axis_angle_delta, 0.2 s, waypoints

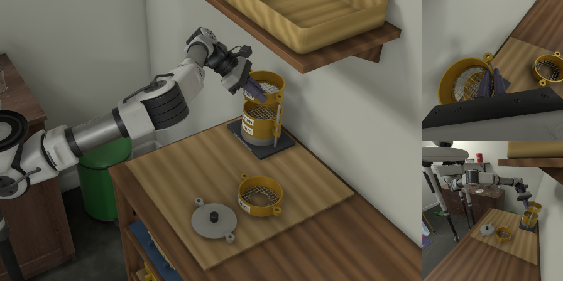R 863 307 201, 71 -28 -64, -36 -93 0, 7. Camera 554 -934 1138, 10 75 -65, 99 -13 0

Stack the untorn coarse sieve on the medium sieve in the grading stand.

position: 0.1 0.0 -0.6; rotation: 0.18 -0.84 0.51 0.5; gripper: 0.0
